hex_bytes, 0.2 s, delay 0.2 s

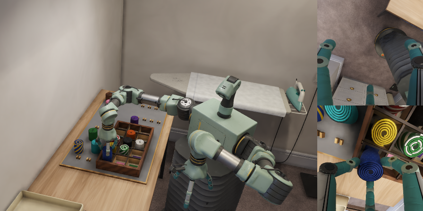R -166 1093 1212, -1 100 0, 95 0 -32, 48, tips 0 -31 146, 28 16 147, -28 16 146. L 217 888 795, 0 100 0, -68 0 74, 142, tips 0 82 147, 71 -41 147, -71 -41 147. Base. Camera 2014, 6 54 84, 99 -10 0

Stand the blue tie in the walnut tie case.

7F67FA868800800800C31800800800800800800800800800800800800800800800000800800800800800800800800800800800800
